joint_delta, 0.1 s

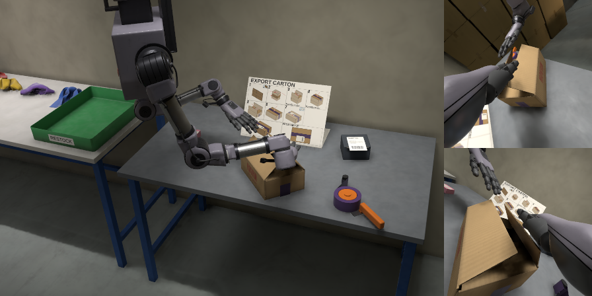R joints 13 2 82 60 -78 -69, 493 -101 925, 3 40 -91, 38 84 38, 28, tips 56 104 75, 30 140 101, 5 153 102, -20 144 97, -44 122 85. L joints -19 -7 125 26 -78 -49, 344 154 954, 7 -8 -99, -68 72 -10, 29, tips 55 -104 74, 30 -143 97, 5 -153 102, -20 -144 98, -45 -123 84. Torso joints 623. Base. Camera 96 -1679 2043, 8 84 -54, 99 -14 -7

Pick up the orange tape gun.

R500499499499501499501t500500500i500503496m500500500r500500501l500500500 Lt499500500i499500500m500500500r500500500l500500500
